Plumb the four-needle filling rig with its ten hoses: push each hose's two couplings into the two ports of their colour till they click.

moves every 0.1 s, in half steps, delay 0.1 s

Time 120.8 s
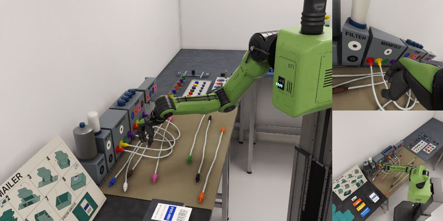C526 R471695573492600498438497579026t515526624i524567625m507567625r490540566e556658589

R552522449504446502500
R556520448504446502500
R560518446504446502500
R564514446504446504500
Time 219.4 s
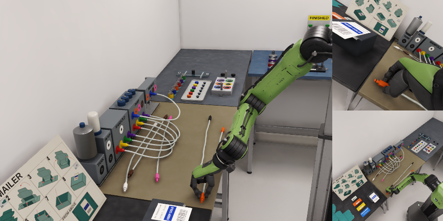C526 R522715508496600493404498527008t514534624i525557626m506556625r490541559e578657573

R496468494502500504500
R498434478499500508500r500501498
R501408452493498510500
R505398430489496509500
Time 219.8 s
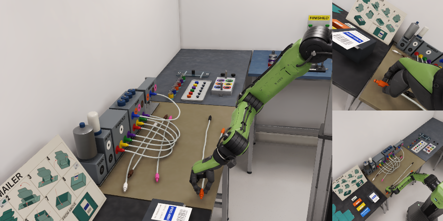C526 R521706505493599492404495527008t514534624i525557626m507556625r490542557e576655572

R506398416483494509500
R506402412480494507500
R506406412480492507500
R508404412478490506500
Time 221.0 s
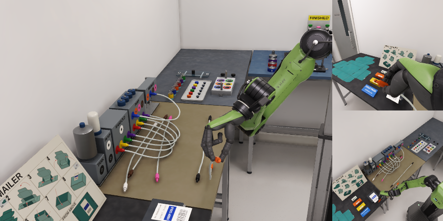C526 R529639456483583447401487511008t514534624i525557626m507557625r490542556e568655533

R530380466477488512500
R534380472477488512500
R538380478477488512500
R537386484479488513500
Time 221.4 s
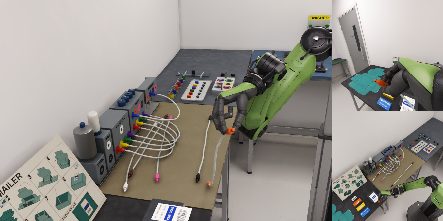C526 R535612449481571432402480505008t514534624i525557626m507557625r490542556e566650518

R533410492483490511500
R522438498487494507500
R512470499494496504500
hold
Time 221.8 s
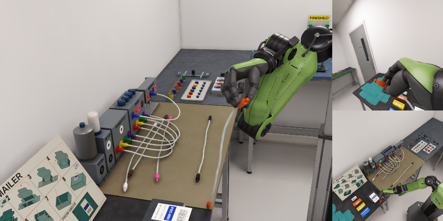C526 R541595447481561423404473503008t514534624i525557626m507556625r490542556e565643506

hold
hold
R500500500
hold
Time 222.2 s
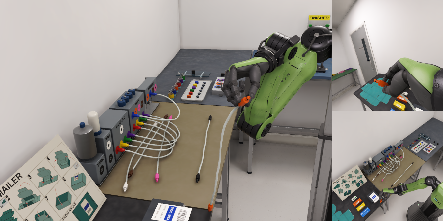C526 R541595447481561423404473502008t514534624i525557626m507556625r490542556e565642506

B499500496
B497500487
B494500474
R500498506 B492500462
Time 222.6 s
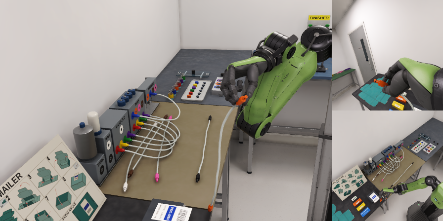C526 R540595450479561424404473504008t514534624i525557626m507556625r490542556e565642507

B489500451
R500498504500500500500 B487501442
R500500502 B485501434
B484501429
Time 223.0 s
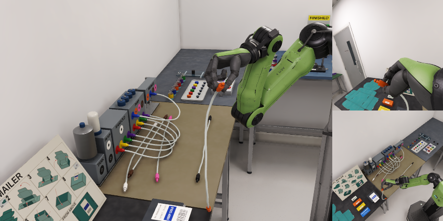C526 R530595475468562428406473519008t514534624i525557626m507556625r490542556e564642526

B483501424
R502498502 B482501421
B482501420
B482501422
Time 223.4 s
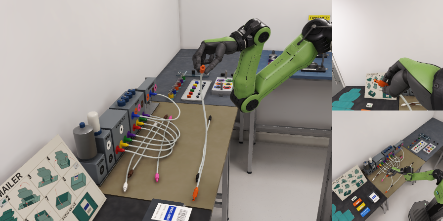C526 R524595514452562437412473540008t514534624i525557626m507556625r490542556e568642555

B483501425
R500500498500500500500 B484501430
B486501437
B488501446
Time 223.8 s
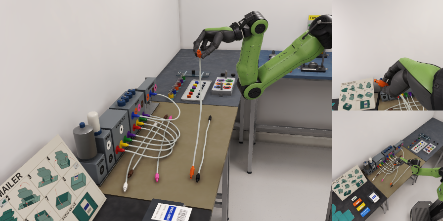C526 R526595552440561449423473558008t514534624i525557626m507556625r490542556e578642583

R500500498 B490501456
B492501467
B495500479
R498500496 B498500490
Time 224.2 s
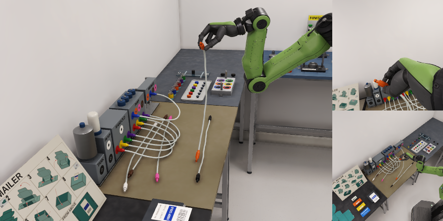C526 R531595573434561456431473567008t514534624i525557626m507556625r490542556e588642599

B505500495
B515500492
B528500484
B539499476
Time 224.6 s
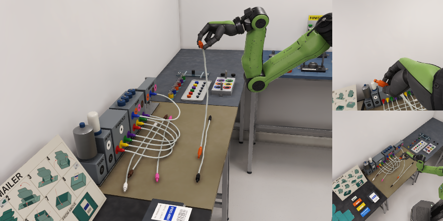C526 R529594574433561458432473568008t514534624i525557626m507556625r490542556e587642600

B549499470
B556498466
R498500500 B562498463
B566498461
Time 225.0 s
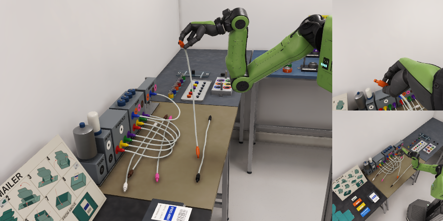C526 R510594582430561464439473574008t514534624i525557626m507556625r490542556e572642603

B567498462
B566498461
B562498463
B557498466
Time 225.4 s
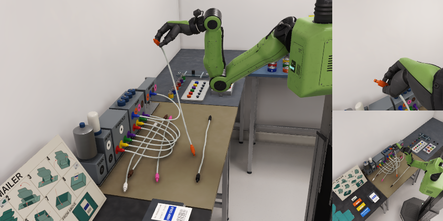C526 R487595594426562472447473581008t514534624i525557626m507556625r490542556e552642607

B549498471
B540499477
B529499484
R506498498 B518499490
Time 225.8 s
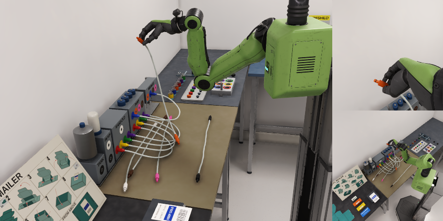C526 R472595605424562478454473585008t514534624i525557626m507556625r490542556e537642613

hold
hold
R506496498
hold
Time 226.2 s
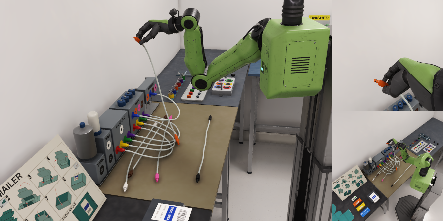C526 R471595606424561479455473585008t514534624i525557626m507556625r490542556e533642614

hold
R496502500500500500500
hold
hold
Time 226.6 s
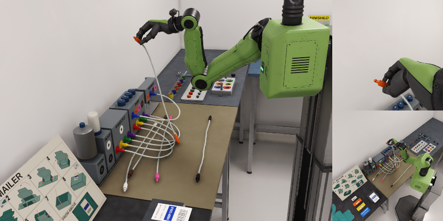C526 R470595606424561479455473585008t514534624i525557626m507556625r490542556e533642614

hold
hold
R504518532496512498500 B500500500
R509538567492526493500
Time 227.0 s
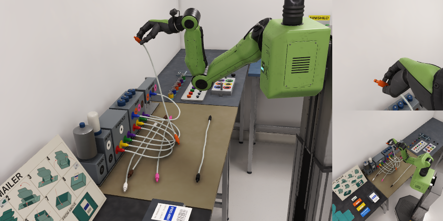C526 R470595606424561479456473586008t514534624i525557626m507556625r490542556e534642614

R514552593491534489500
R513560605491538485500
R507568605491538481500
R501576600492538477500
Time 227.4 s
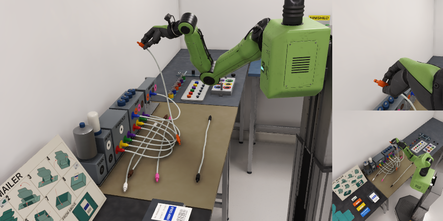C526 R473607627426567495477482596008t514534624i525557626m507556625r490542556e544642628

R500582594492534473500
R498588588490532471500
R499598580488530467500
R503604572486526465500
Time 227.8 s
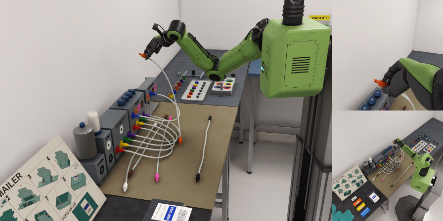C526 R473626647441580505499492600008t514534624i525557626m507557625r490542556e551641636

R510608565486524465500
R518608561486524465500
R528608558486524465500
R537608553486524463500
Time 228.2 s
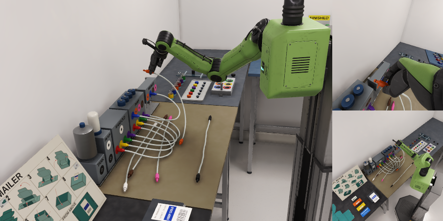C526 R476649660465593505516501599008t514534624i525557626m507557625r490542556e553642636

R545604547486524465500
R549596541488522467500
R544574531490518473500
R533550518493512481500
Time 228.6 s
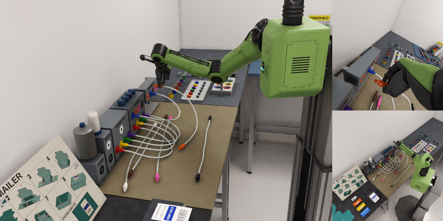C526 R486671670489599499533504594008t514534624i525557626m507557625r490542556e553644635

R517524509
hold
R502498500500500500500
hold
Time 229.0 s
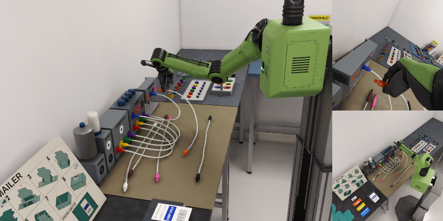C526 R489676672495600497537504593008t514534624i525557626m507557625r490542556e554644635

hold
R485520507498500504500
R469544516495502508500
R461556519491502507500
